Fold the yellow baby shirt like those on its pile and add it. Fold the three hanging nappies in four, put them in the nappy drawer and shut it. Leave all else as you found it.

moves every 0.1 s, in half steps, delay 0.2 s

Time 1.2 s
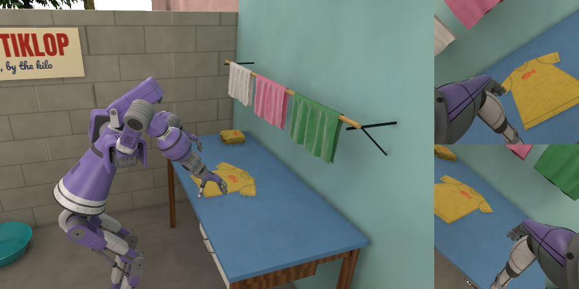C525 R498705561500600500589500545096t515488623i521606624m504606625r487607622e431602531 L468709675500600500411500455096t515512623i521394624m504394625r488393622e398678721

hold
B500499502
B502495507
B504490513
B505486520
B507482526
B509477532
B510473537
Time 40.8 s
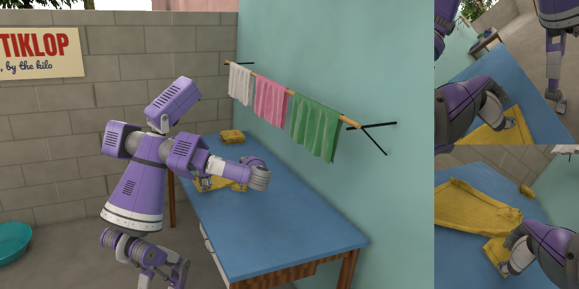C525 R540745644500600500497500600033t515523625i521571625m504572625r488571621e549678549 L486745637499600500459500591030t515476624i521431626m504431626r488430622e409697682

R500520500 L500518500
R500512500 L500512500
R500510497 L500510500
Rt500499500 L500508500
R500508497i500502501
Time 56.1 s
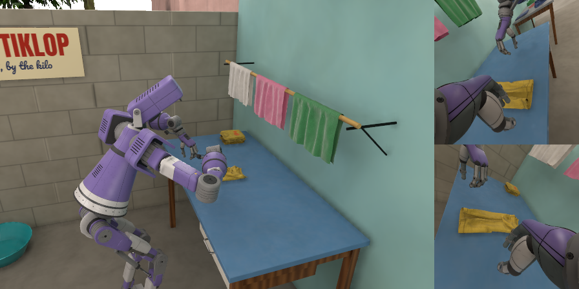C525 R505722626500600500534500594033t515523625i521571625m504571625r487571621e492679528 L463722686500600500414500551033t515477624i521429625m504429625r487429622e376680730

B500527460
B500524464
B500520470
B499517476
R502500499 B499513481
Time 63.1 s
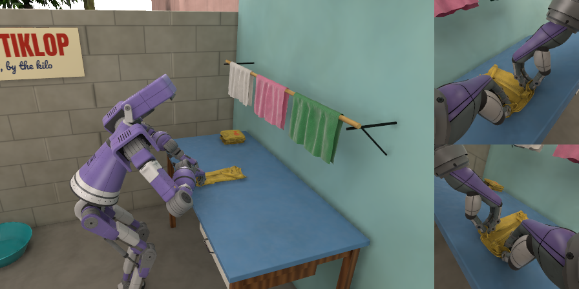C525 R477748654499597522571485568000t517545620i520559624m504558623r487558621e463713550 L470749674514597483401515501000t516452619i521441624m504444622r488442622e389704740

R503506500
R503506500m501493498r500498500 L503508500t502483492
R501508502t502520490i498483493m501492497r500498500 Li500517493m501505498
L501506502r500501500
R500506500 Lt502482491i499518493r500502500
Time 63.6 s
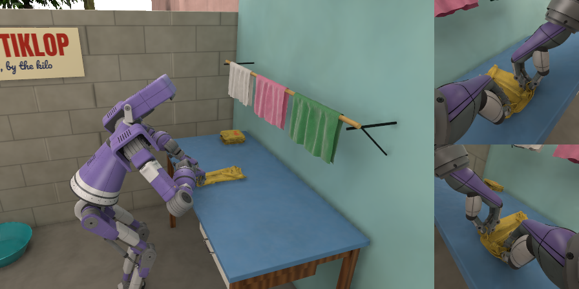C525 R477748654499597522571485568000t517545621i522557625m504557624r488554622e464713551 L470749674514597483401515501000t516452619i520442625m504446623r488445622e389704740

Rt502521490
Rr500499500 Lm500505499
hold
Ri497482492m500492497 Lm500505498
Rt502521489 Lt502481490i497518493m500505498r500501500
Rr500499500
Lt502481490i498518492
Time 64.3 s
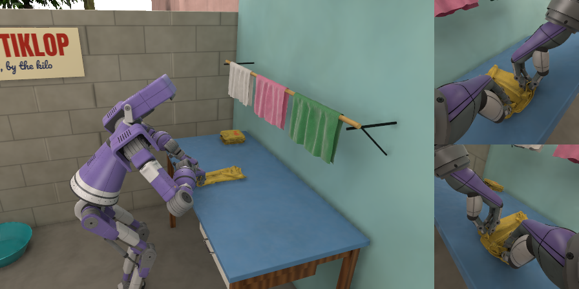C525 R478748655499597522571485568000t516545621i520558625m503556624r487553622e464713551 L470748674514597483401515501000t517452620i522442625m504447623r488447622e389704740

Li500519492m500505498r500501500
hold
R502504499 L501504502
R503500500 L501498502500498503500t502480490m501506498r500501500
R507490502498500504500r500499500 L505490504498498504500
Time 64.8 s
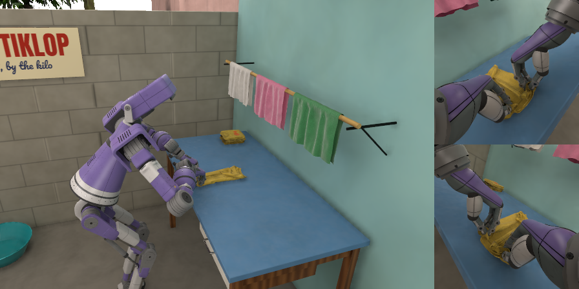C525 R478748655499597522571485568000t515545621i520558625m503556624r487553622e464713551 L470748674514597483401515502000t517451620i524444625m504448623r488448622e389704740

R511478504498502507500 L511476504498500504500r500501500
R514466505498502507500m501491496 L515466506496500505500t502480489m500507497r500501500
R515460506499500506500 L515460506496500505500i496518492r500501500
R518458507498500504500 L518458507498498507500
R519460508496500505500 L519460508498498507500r500501500
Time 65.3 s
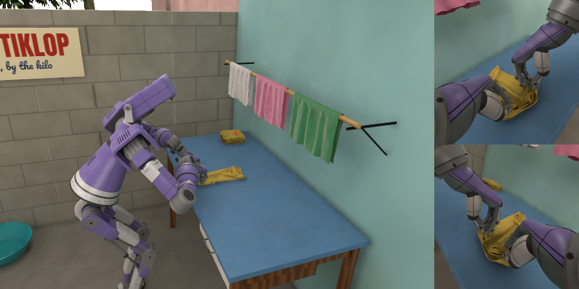C525 R480741655494598521572490568000t515545621i520558625m503556624r487552622e468710554 L473742675510598481401510500000t517450620i525445625m503448624r488450622e393701741

R522462508498500507500i500481492 L522460508498500507500i492515493
R522466508498500507500 L522462508
R525464509498500507500 L525464509498500504500i494516493
R529464511496500505500t504522489 L527464512496500505500i498518492
R531464514498500504500r500499500 L531464514498500507500e528472501
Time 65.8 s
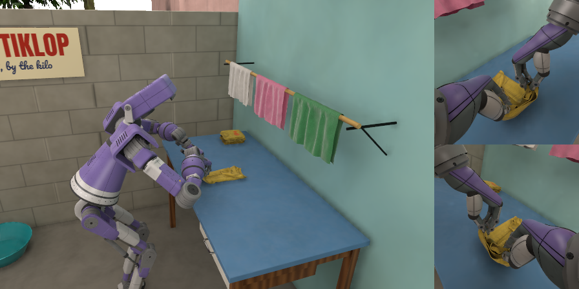C525 R485732657489598519573495568000t515545621i520557625m503556624r487552622e472706557 L478732677506598479400506500000t515449620i521444625m503448624r488451622e398696741

R534466514498500504500 L534466514498500507500
R534468514498500507500 L535470513496500505500
R535472513498500507500 L534474514498500504500
R537478515498500504500e519478521 L537476515498500504500
R539484515498500504500 L539482515498500507500
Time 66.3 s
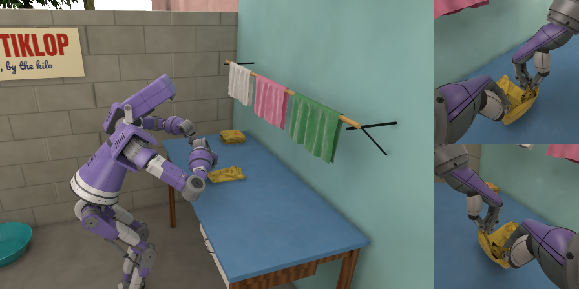C525 R494723661484597516573501568000t515545621i520558625m503556625r487551622e478701563 L486723680500597477400500500000t515449620i521444625m503448624r488451622e405691741

R542486515498500507500 L543486517498500507500
R545486519498500507500 L545486519498500507500
R545488519498500507500 L545488519498500507500
R545490519498502507500 L543490517496500505500
R538492513498502504500 L537492515498498504500
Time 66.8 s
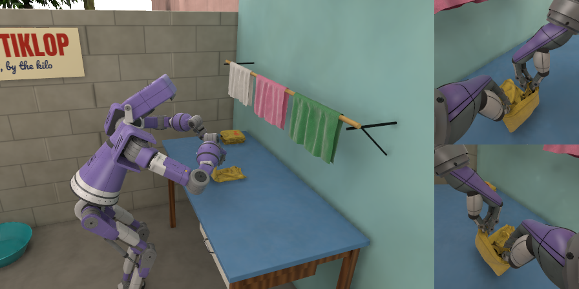C525 R506718665477596514572507569000t515545621i520558625m503556625r487551622e483695572 L499718685493596475400493500000t515449620i521444625m503448624r488451622e415687737

R526494510500500503500 L526494510500498503500
R515498506 L515498506
L505500504500500500500
hold
L500500500
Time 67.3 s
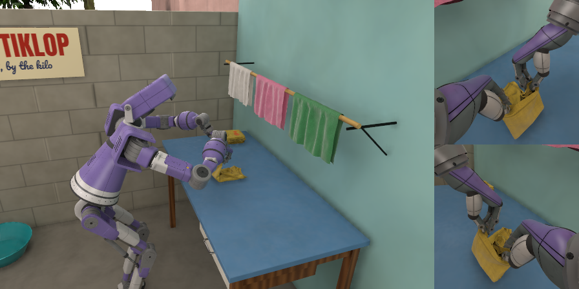C525 R512717668475596513572510568000t515545621i520558625m503556625r487551622e484693577 L505717687491596473400490500000t515449620i521444626m503448624r488451622e420686735

R500500500
hold
R500500500498500501500
hold
hold
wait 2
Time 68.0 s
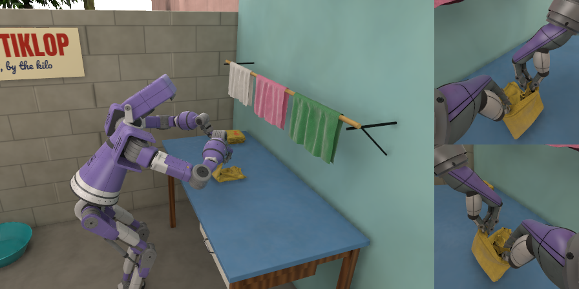C525 R512717668474596513572510568000t515545621i520558625m503556625r487551622e485693577 L505717687491596473400490500000t515449620i521444626m503448624r488451622e420686735

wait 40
R505502504 L507502502
R512504506 L512504506
R522506508 L522506508
R530508512 L530508512e517494489
R537512515 L537512515498500501500e523492484
R541514517 L541514517
R541514517498500501500 L542516518501500502500
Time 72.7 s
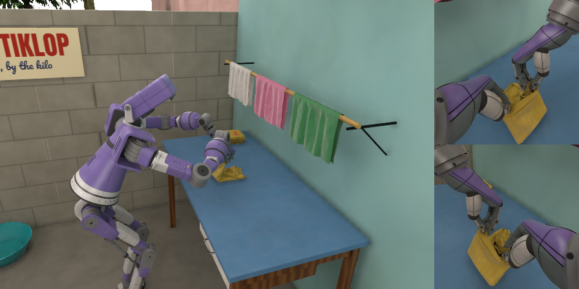C525 R516718670474596513572510568000t515545621i520558625m503556625r487551622e485693580 L509719689490596473400490500000t515449620i521444626m503448624r488451622e422685733

R541516517 L542516515
R539518515 L538516513500500500500
R533518513 L533516513
R529518511 L529518511500500500500
R525520509500502500500 L526522510
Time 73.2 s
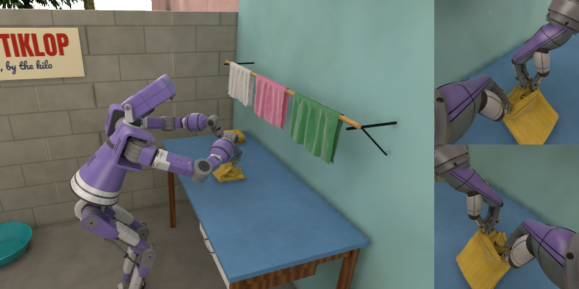C525 R527723674473596512572512568000t515545621i520558625m503556625r487551622e486691588 L520723693489596473401488500000t515449620i521444626m503448624r488451622e430685726

R523526507 L525526509
R523530507500500500500 L522530508
R523534507 L522534508500498500500
R523534507500500500500 L522536508
R520534507 L522534508500500500500
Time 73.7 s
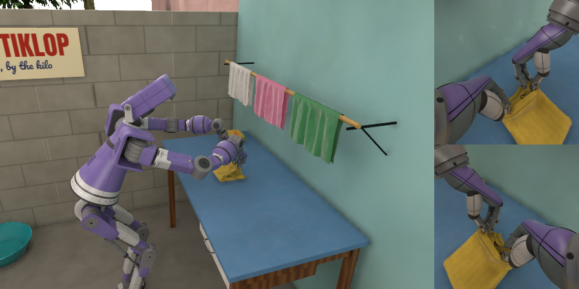C525 R535730676472595512572513568000t515545621i520558625m503556625r487551622e485691596 L528730696488595472401488500000t515449620i521444626m503448624r488451622e436686719

R518532507500500500500 L519532505
R516530505 L516528505501500502500
R515522503 L514522505
R510516503 L510516503500500500500
R506510501 L506512501
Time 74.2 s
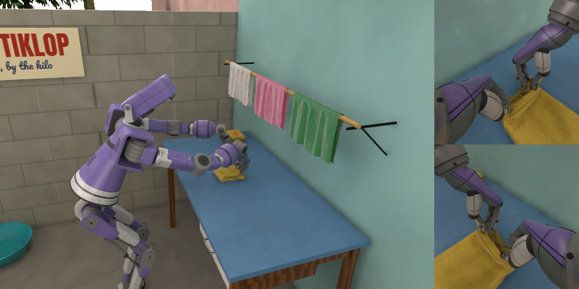C525 R540739678472595512572513568000t515545621i520558625m503556625r487551622e483690604 L533739698487595472401487500000t515449620i521444626m503448624r488451622e441686710

R503506500
hold
hold
hold
Rt503519491i500483493m501493497r500502500 L501500502t503485492i499517493m502505498r500499500
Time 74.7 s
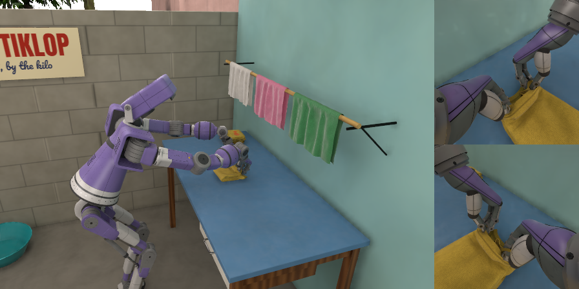C525 R541741678472595512572513568000t515545621i520558625m503556625r487551622e483690605 L534741698487595472401487500000t515449620i521444626m503448624r488451622e442686708

R501500502t501505498i501493497m501500499r500507500 Lt502500499i500507497m501497500r500492500
R501500502502500499500t500489502i501504499m501507500r500513500 L503500500500500497500t500517503i500494499m501489501r500491500
R501498502502500496500t499483503i500508500m501509500r500509500 L503500500502500496500t499523504i499490500m500487501r500487500
R503500500501500494500t499481503i500509501m500508501r500508500 L501500502504500495500t500525505i499490500m500488501
R504500502501500494500t500490502i500505501m500504501 L502500503502500493500t500512502m500495500r500493500
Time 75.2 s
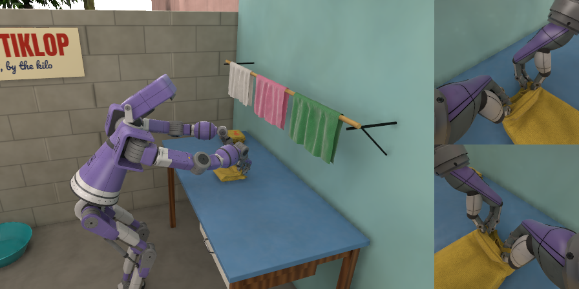C525 R541741679473595512572512568004t515540622i521559624m504560624r487561622e483690605 L534741698488595472401488500001t515457621i522441625m504441625r488443622e442686708

R504502502504500495500t500497500 L504500505502500493500t500503500i500499500m500499500
R504500502502500493500t500501500 L504500502502500493500t500499500
R504500502502500493500 L506500501502500493500
R505500504504500492500 L505500504502500493500
R508500504505500491500 L506498505504500492500
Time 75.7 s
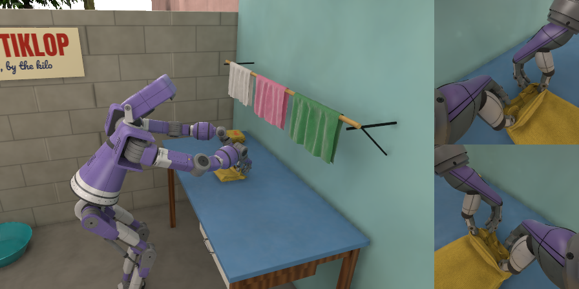C525 R543740679478597514573507568024t515527624i521566625m504566626r487566622e483692603 L535741699494597475400494500024t515473624i521434625m504434625r487434622e440688711

R511496504504500489500 L509498505504500489500
R512494506504500489500 L512496506504500489500
R513494507504500489500 L512494509505500486500
R512494503506500488500 L510492507505500486500
R508492501504500489500r500501500 L505492506504500489500
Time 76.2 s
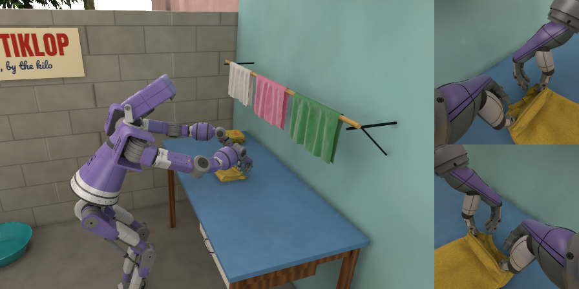C525 R546740681487598518573497569023t515528625i521566625m504566626r487566622e483694601 L538740701503598478400503500023t515473624i521434625m504434625r487434622e439689712

R505482496504500489500e506500475 L499482506504500492500e487496523
R503472490504500492500t500499500i500501500 L495472506504500492500t500501500i500499500m500499500r500499500
R501462484504500492500 L492462509504500492500
R501458482502500493500m500501500r500501500 L486458508502500493500r500499500
R503460478502500496500t500499500 L486460505
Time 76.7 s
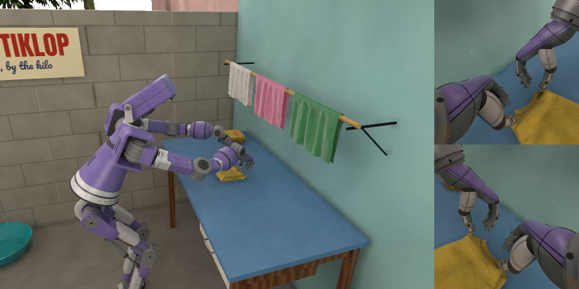C525 R548735680496598522572488568024t515527625i521567625m504566626r487567622e484694596 L539735703512598482401513500024t515473624i521434625m504433625r487433622e435690717

R503466475m500501500 L490468503500500497500i500499500r500499500
R499476473500500500500 L490478497
R497484470499500498500t500499500i500501500m500501500 L488486494500498500500t500501500m500499500
R492490463497500500500 L485490491501496502500
R487488457r500501500 L485492487501494502500
